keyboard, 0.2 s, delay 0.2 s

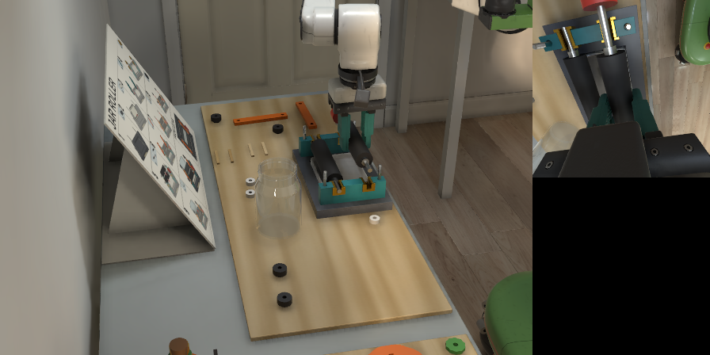R 147 699 1222, 0 100 0, 99 0 17, 31. Base. Camera 796, -1 54 84, 100 3 0

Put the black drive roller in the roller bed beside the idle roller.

> f7 x9
